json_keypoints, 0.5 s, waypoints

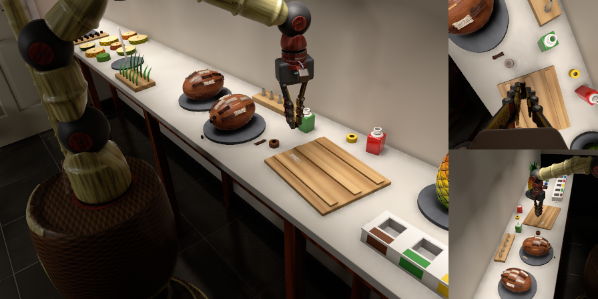R 577 -150 973, 1 0 -100, 96 -29 1, 11. Base. Camera 40 -921 1510, 31 77 -55, 89 -44 -11
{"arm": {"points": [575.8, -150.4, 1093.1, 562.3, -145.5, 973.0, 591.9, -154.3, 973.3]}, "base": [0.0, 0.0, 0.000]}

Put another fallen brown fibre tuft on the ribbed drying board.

{"arm": {"points": [537.0, -227.6, 1037.4, 523.1, -227.2, 917.3, 551.9, -228.1, 917.5]}, "base": [0.1, 0.5, 0.000]}
